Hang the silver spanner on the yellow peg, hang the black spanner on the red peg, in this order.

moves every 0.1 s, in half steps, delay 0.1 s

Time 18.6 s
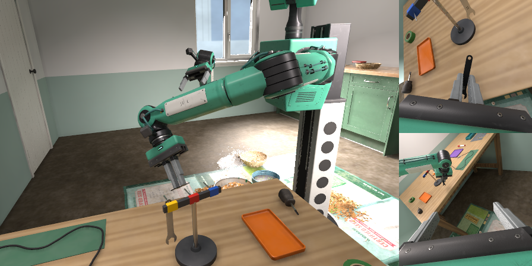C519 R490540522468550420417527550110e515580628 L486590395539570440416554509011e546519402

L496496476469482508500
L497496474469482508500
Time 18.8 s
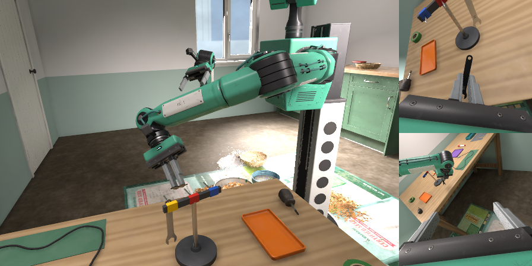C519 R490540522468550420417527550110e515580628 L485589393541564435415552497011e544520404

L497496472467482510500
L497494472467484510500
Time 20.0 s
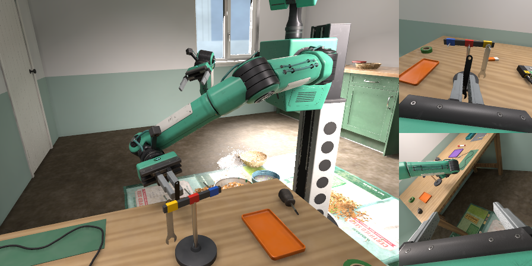C519 R490540522468550420417527550110e515581628 L486582373551519416414507450011e537524411

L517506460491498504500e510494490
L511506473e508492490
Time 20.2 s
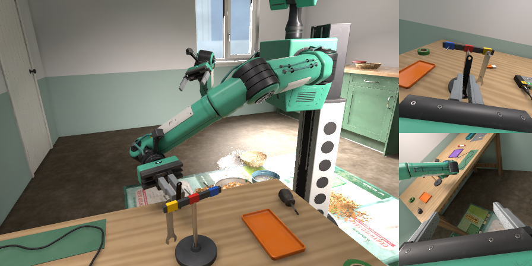C519 R490540522468550420417527550110e515580628 L488581369551515415414501448011e537524410

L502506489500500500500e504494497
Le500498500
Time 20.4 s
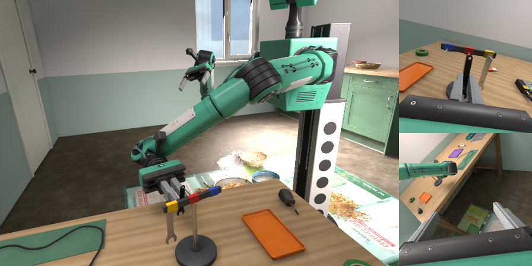C519 R490540522468550420417527550110e515580628 L489582366551515415414501448011e538524409

hold
L500506498500500500500
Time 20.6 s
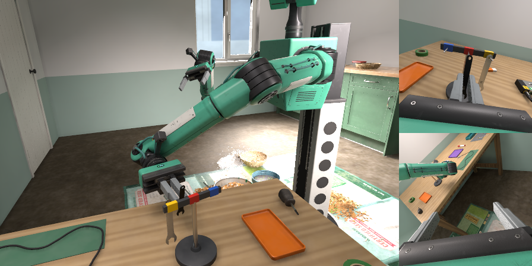C519 R490540523468550420417527550110e515580628 L489582367551515415414501448011e538524409

L499502496496500499500
L501504494491498496500
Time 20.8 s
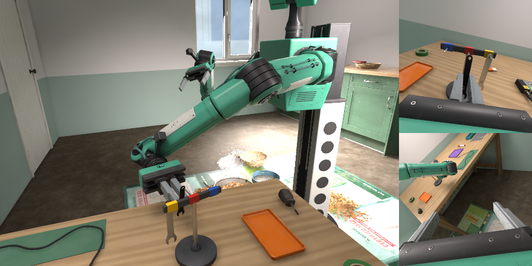C519 R490540522468550420417527550110e515580628 L489582367551514415414500448011e538524409

L502506491489498494500
L502504491488498492500e483496517
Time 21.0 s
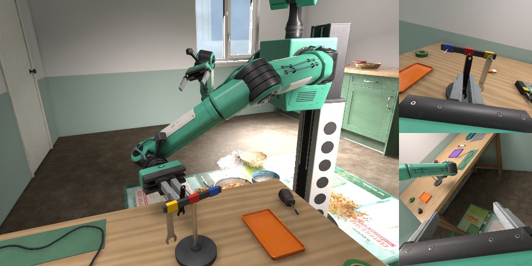C519 R490540522468550420417527550110e515580628 L490582366552510415415500447011e537526410

L502504491491498494500
L502502489493498497500
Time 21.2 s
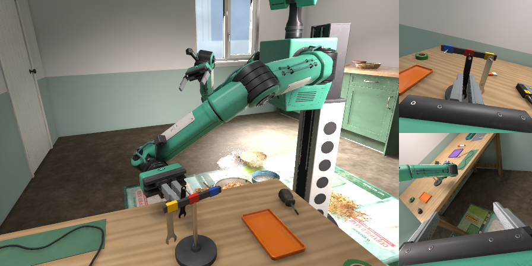C519 R490540522468550420417527550110e515581628 L490582365553505415415500447011e535526412

L506504487496498499500
L507506484
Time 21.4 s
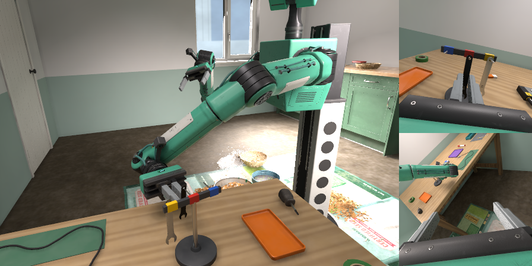C519 R490540522468550420417527550110e515580628 L491582364554503416416499446011e535526412

L509506482
L510506478
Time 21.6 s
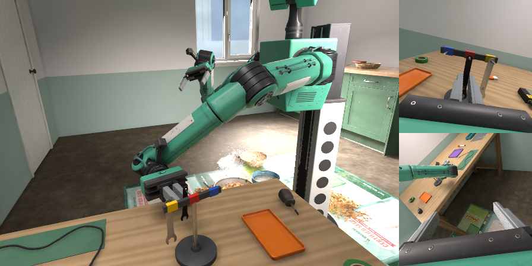C519 R490540522468550420417527550110e515581628 L492582363554502416416499446011e536526411

L508508480
L505508485
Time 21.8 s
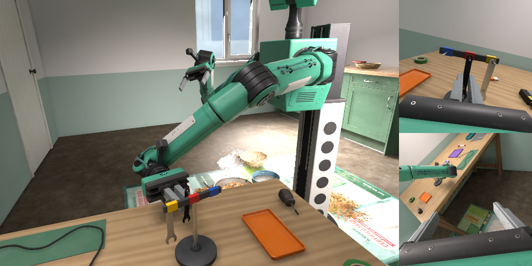C519 R490540522468550420417527550110e515581628 L493582361554502416416499446011e537526410

L500508492
hold
